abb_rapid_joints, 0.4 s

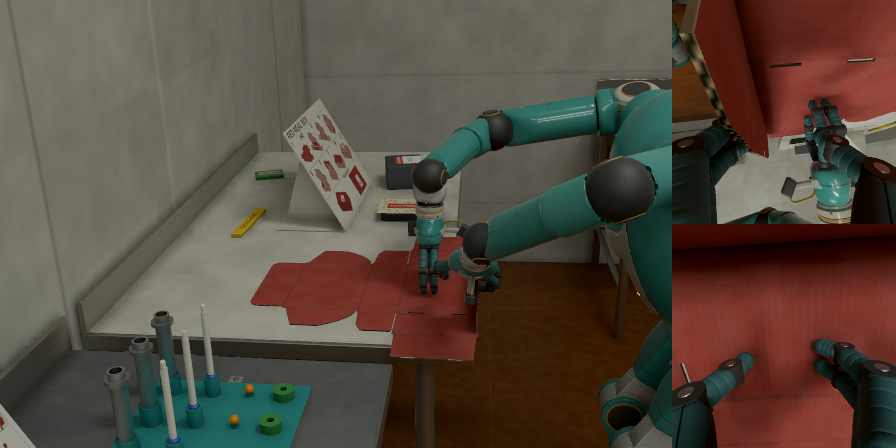R joints 102 24 -75 71 84 -85 -20, 523 47 819, -1 1 -100, 2 100 1, 60, tips 0 -39 145, 12 38 146, -12 38 147. L joints 103 88 -105 117 -29 26 -4, 448 159 874, 14 -76 -64, 98 2 18, 60, tips 0 39 146, 12 -39 147, -12 -36 146. Torso joints 421. Base. Camera 435 1627 1548, 17 -92 -35, -99 -16 -5
T_ROB_R: MoveAbsJ [102.3,23.9,-75.4,71.5,84.0,-84.7,-19.6], vmax, fine, tool0;
T_ROB_R: g_MoveTo 59.9;
T_ROB_R: Set_thumb [0.0,-39.2,145.5];
T_ROB_R: Set_index [11.5,37.6,146.5];
T_ROB_R: Set_middle [-11.5,38.0,146.6];
T_ROB_L: MoveAbsJ [102.6,88.3,-104.9,117.1,-29.4,25.6,-3.9], vmax, fine, tool0;
T_ROB_L: g_MoveTo 59.7;
T_ROB_L: Set_thumb [0.0,39.0,145.6];
T_ROB_L: Set_index [11.5,-39.0,146.8];
T_ROB_L: Set_middle [-11.5,-36.5,146.4];
Set_torso [421.3];
Set_base [0.0,0.0,0.0];

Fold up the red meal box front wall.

T_ROB_R: MoveAbsJ [101.1,23.6,-75.7,70.7,83.8,-83.4,-20.5], vmax, fine, tool0;
T_ROB_R: g_MoveTo 58.6;
T_ROB_R: Set_thumb [0.0,-36.2,145.6];
T_ROB_R: Set_index [11.5,38.6,146.5];
T_ROB_R: Set_middle [-11.5,40.8,147.5];
T_ROB_L: MoveAbsJ [112.0,77.6,-112.7,104.5,-33.4,30.9,8.6], vmax, fine, tool0;
T_ROB_L: g_MoveTo 44.7;
T_ROB_L: Set_thumb [0.0,39.1,145.2];
T_ROB_L: Set_index [11.5,-34.5,146.0];
T_ROB_L: Set_middle [-11.5,-30.1,146.2];
Set_base [0.1,-0.1,0.0];
